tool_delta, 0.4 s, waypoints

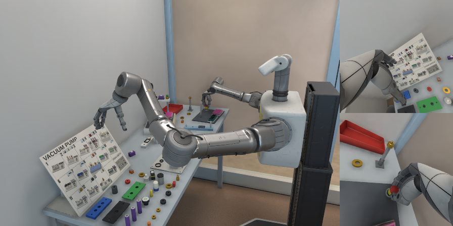R 262 752 2065, -1 100 0, -55 0 84, 20, tips 15 31 134, 26 67 135, 7 68 135, -11 46 60. L -275 470 1080, 0 100 0, 95 0 -31, 104, tips 9 10 133, 25 -112 135, 6 -113 135, -11 -113 131. Base. Camera 1583, -2 36 93, 100 5 0

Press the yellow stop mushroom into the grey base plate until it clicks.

R501500504498499500486t503536485i497482493m498481491r500499501 L500500500500500500500 B500500500
